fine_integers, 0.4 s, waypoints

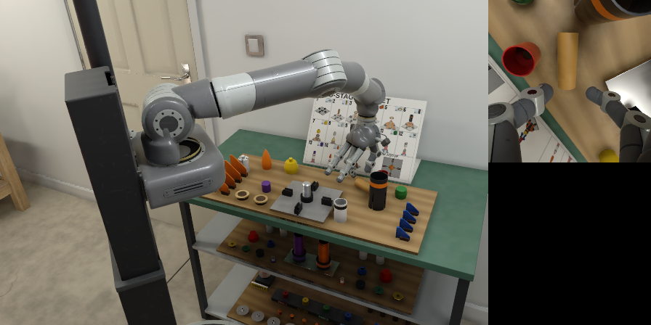R 706 155 86, -8 -4 -100, -98 -18 9, 44, tips 0 -35 176, 30 125 157, 0 33 178, -30 125 157. Base. Camera -65 -970 912, 26 83 -50, 94 -34 -9
70607,15460,8640,23489,-19597,-645,4417,0,-3456,17576,3034,12469,15690,0,3292,17801,-3034,12469,15689,0,0,0

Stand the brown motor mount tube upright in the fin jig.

70628,15709,4205,23017,-19725,-379,4467,0,-3516,17595,3034,12402,15678,0,3192,17801,-3034,12401,15678,3,0,0
